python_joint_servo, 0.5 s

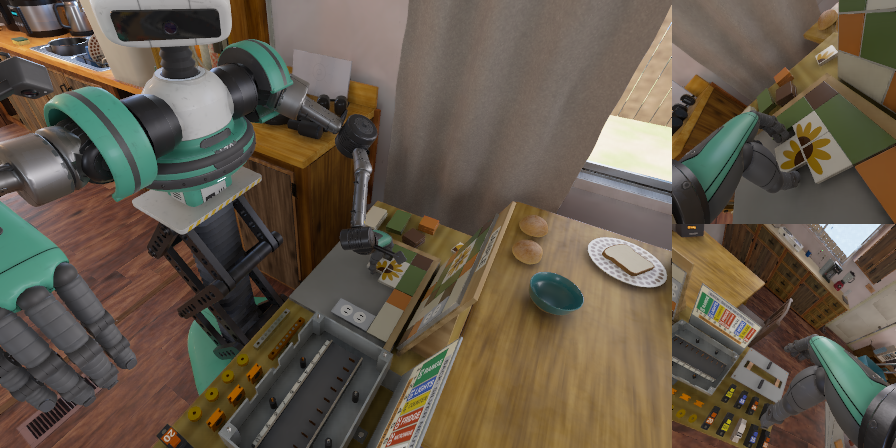R joints -5 94 48 103 93 -91 16, 408 -435 1291, 0 -1 -100, 100 0 0, 96, tips 15 -12 123, 21 106 124, 4 106 125, -13 107 122, -28 104 102. L joints 63 27 -89 87 44 -115 151, 439 181 833, -1 11 -99, 0 -99 -11, 54, tips 14 -12 125, 24 -81 126, 7 -81 125, -10 -41 59, -22 -40 53. Torso joints 322. Base. Camera 680 -457 1556, -39 64 -66, 85 53 2
right.servo_j([-0.091, 1.639, 0.831, 1.800, 1.621, -1.596, 0.276])
right.gripper.move(0.096)
right.move_thumb(0.015, -0.012, 0.123)
right.move_index(0.021, 0.106, 0.124)
right.move_middle(0.004, 0.106, 0.125)
right.move_ring(-0.013, 0.107, 0.122)
right.move_little(-0.028, 0.104, 0.102)
left.servo_j([1.096, 0.471, -1.562, 1.527, 0.764, -2.007, 2.642])
left.gripper.move(0.054)
left.move_thumb(0.014, -0.012, 0.125)
left.move_index(0.024, -0.081, 0.126)
left.move_middle(0.007, -0.081, 0.125)
left.move_ring(-0.010, -0.041, 0.059)
left.move_little(-0.022, -0.040, 0.053)
torso.move(0.322)
base.move(0.000, 0.000, 0.000)

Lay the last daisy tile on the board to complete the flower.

right.servo_j([-0.092, 1.638, 0.830, 1.798, 1.621, -1.595, 0.274])
left.servo_j([1.188, 0.482, -1.695, 1.517, 0.828, -1.994, 2.673])
left.move_middle(0.006, -0.081, 0.125)
left.move_ring(-0.010, -0.040, 0.065)
left.move_little(-0.021, -0.040, 0.058)
